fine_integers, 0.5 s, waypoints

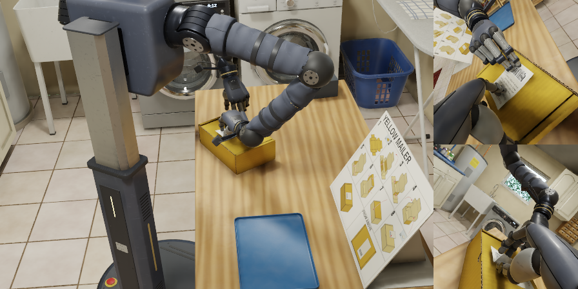R 217 -192 100, 39 45 -81, 53 61 59, 12, tips 15 34 124, 24 61 125, 6 62 124, -10 42 57, -22 41 52. L 324 -160 96, 6 6 -100, 62 78 8, 96, tips 15 12 123, 24 -104 125, 6 -105 125, -10 -40 66, -22 -39 60. Base. Camera -1138 -1014 1084, 71 45 -55, 50 -86 -7
21732,-19228,10046,9742,26213,8540,1214,1482,3405,12434,2390,6057,12466,564,6182,12447,-992,4177,5693,-2218,4147,5202,32437,-16024,9581,10195,29263,1142,9600,1467,1172,12268,2369,-10396,12492,623,-10534,12517,-1002,-4040,6609,-2158,-3914,5955,0,0,0

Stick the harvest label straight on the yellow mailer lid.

22446,-18540,9834,10445,28148,4380,3618,1519,1822,12330,2389,6825,12520,614,6959,12550,-985,4070,6464,-2079,3887,5787,32520,-15823,8780,10207,29229,1734,9600,1468,1183,12264,2386,-10573,12470,596,-10871,12619,-1017,-4058,6614,-2122,-3927,5961,-17,0,0
